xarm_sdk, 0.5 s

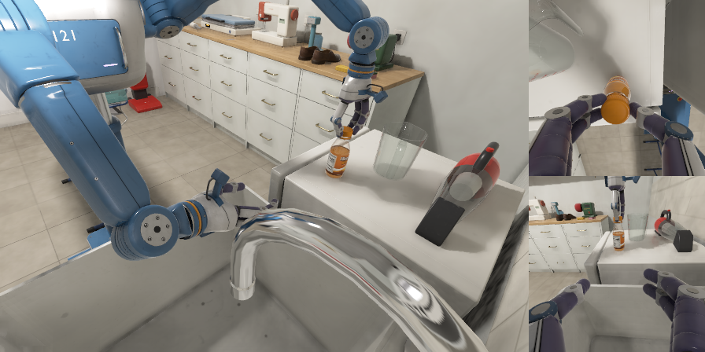R 610 127 107, -9 95 -29, 100 9 -1, 74, tips 0 -46 146, 12 45 147, -12 45 147. L 593 476 152, 1 3 -100, -17 -98 -3, 30, tips 0 24 145, 12 -22 146, -12 -25 146. Camera 915 -158 469, -57 58 -59, 68 73 6
right.set_servo_cartesian([610.1, 127.3, 106.8, -179.0, -73.0, 94.1])
right.set_gripper_position(497)
right.move_thumb(0.0, -46.2, 145.7)
right.move_index(11.5, 44.6, 146.6)
right.move_middle(-11.5, 44.6, 146.6)
left.set_servo_cartesian([593.5, 476.3, 152.3, -178.0, -0.2, -9.8])
left.set_gripper_position(201)
left.move_thumb(0.0, 23.6, 144.6)
left.move_index(11.5, -21.6, 145.6)
left.move_middle(-11.5, -24.9, 146.0)

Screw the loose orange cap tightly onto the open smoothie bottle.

right.set_servo_cartesian([611.7, 128.8, 105.9, -178.8, -72.9, 93.9])
right.set_gripper_position(500)
right.move_thumb(0.0, -46.5, 145.7)
right.move_index(11.5, 45.4, 146.6)
right.move_middle(-11.5, 45.4, 146.6)
left.set_servo_cartesian([589.9, 477.4, 142.2, -178.5, 0.3, -72.7])
left.set_gripper_position(103)
left.move_thumb(0.0, -4.9, 131.9)
left.move_index(11.5, 0.1, 137.8)
left.move_middle(-11.5, -0.9, 138.0)
